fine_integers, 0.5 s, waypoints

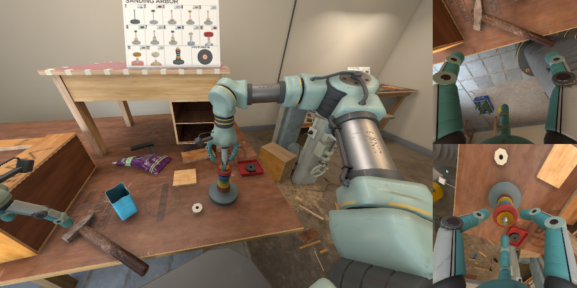R 470 -234 955, 0 0 -100, 92 -39 0, 60, tips 0 -38 146, 33 19 146, -33 19 146. L 398 268 986, 0 0 -100, 0 -100 0, 142, tips 0 82 147, 71 -41 147, -71 -41 147. Base. Head -25 33. Camera 106 -38 1301, 76 -35 -55, -42 -91 0
46967,-23421,95509,26208,17307,42,5984,0,-3811,14630,3259,1903,14633,-3283,1897,14632,39797,26835,98581,31416,5,-30,14210,0,8201,14656,7109,-4104,14653,-7107,-4107,14653,0,0,0,-4360,5772

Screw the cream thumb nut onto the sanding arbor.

44783,-12726,94388,26212,17294,-5,4848,0,-3484,14581,2830,1609,14575,-2818,1605,14574,39823,26933,98542,31411,4,-16,14210,0,8202,14656,7110,-4104,14653,-7108,-4107,14653,0,0,2,-4357,5772
